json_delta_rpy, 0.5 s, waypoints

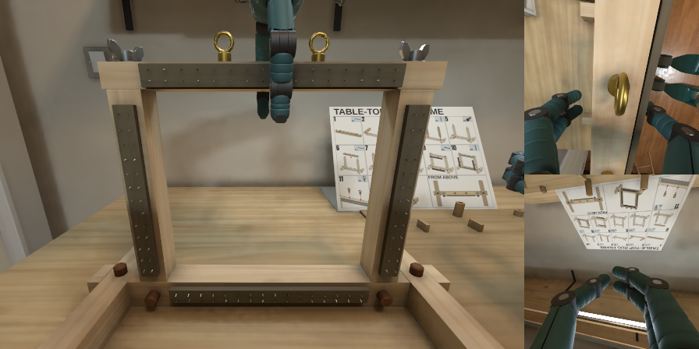R 512 -377 184, 97 -20 14, 20 98 -1, 3, tips 0 -11 146, 12 9 147, -12 10 147. L 471 -15 264, 0 0 -100, -100 -4 0, 83, tips 0 51 146, 12 -50 147, -12 -50 147. Base. Head 0 16. Camera 201 0 261, 96 0 -28, 0 -100 0

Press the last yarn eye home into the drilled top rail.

{"right": {"position": {"x": 0.1, "y": -0.5, "z": -1.5}, "rotation": {"roll": 0.1, "pitch": 0.1, "yaw": 0.3}, "thumb": {"thumb_x": 0.0, "thumb_y": -0.2, "thumb_z": -0.3}, "index": {"index_x": 0.0, "index_y": -0.1, "index_z": 0.0}, "middle": {"middle_x": 0.0, "middle_y": -0.3, "middle_z": 0.0}}, "left": {"position": {"x": 0.4, "y": 52.4, "z": -5.5}, "rotation": {"roll": -0.1, "pitch": 0.3, "yaw": 1.2}, "grip": 0.67, "thumb": {"thumb_x": 0.0, "thumb_y": 0.2, "thumb_z": 0.0}, "index": {"index_x": 0.0, "index_y": -0.4, "index_z": 0.0}, "middle": {"middle_x": 0.0, "middle_y": -0.2, "middle_z": -0.1}}, "base": {"forward": -0.4, "left": 0.0, "turn_left": 0.0}}
